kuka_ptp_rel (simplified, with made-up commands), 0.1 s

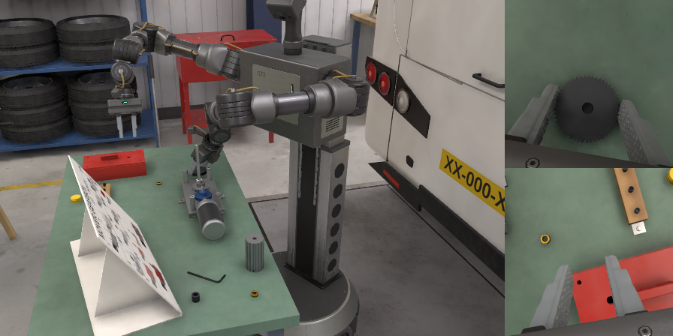R joints 119 61 -113 114 -62 15 -91, 520 -331 1006, 23 35 -91, 84 -54 0, 33. L joints 94 -16 -109 109 -45 -25 -52, 331 -199 858, 9 -52 -85, -98 -18 0, 60. Torso joints 689. Base. Camera 1262 1070 1633, -62 -65 -45, -72 69 -1

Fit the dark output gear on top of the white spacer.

L: PTP_REL {A1 1.35, A2 0.14, A3 1.27, A4 0.70, A5 -0.92, A6 0.90, A7 1.22}
L: GRIP(50.2)
